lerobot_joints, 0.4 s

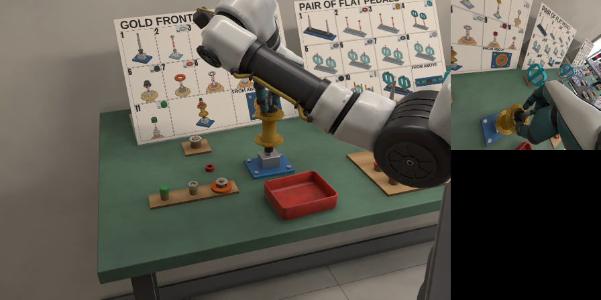R joints 26 14 88 -27 -111 79, 456 -430 144, 0 0 -100, -9 -100 0, 15, tips 15 26 124, 15 68 125, 6 44 74, -10 40 66, -21 40 59. Torso joints 457. Base. Camera 164 245 458, 44 -75 -50, -87 -49 -4
{"j1.pos": 26.0, "j2.pos": 14.3, "j3.pos": 87.7, "j4.pos": -26.6, "j5.pos": -111.4, "j6.pos": 78.6, "grip.pos": 16, "thumb_x.pos": 14.9, "thumb_y.pos": 25.7, "thumb_z.pos": 124.1, "index_x.pos": 15.0, "index_y.pos": 68.1, "index_z.pos": 125.5, "middle_x.pos": 5.8, "middle_y.pos": 43.7, "middle_z.pos": 74.4, "ring_x.pos": -10.1, "ring_y.pos": 40.5, "ring_z.pos": 65.8, "little_x.pos": -21.3, "little_y.pos": 39.6, "little_z.pos": 59.1, "t1.pos": 456.6, "forward.pos": 0.0, "left.pos": 0.0, "turn_left.pos": 0.0}

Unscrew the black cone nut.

{"j1.pos": 26.1, "j2.pos": 14.2, "j3.pos": 87.4, "j4.pos": -26.6, "j5.pos": -111.2, "j6.pos": 78.5, "grip.pos": 6, "thumb_x.pos": 14.9, "thumb_y.pos": 30.2, "thumb_z.pos": 124.3, "index_x.pos": 15.2, "index_y.pos": 60.1, "index_z.pos": 125.6, "middle_x.pos": 5.6, "middle_y.pos": 43.6, "middle_z.pos": 74.7, "ring_x.pos": -10.2, "ring_y.pos": 40.5, "ring_z.pos": 65.9, "little_x.pos": -21.0, "little_y.pos": 39.6, "little_z.pos": 59.1, "t1.pos": 456.6, "forward.pos": 0.1, "left.pos": 0.0, "turn_left.pos": 0.0}
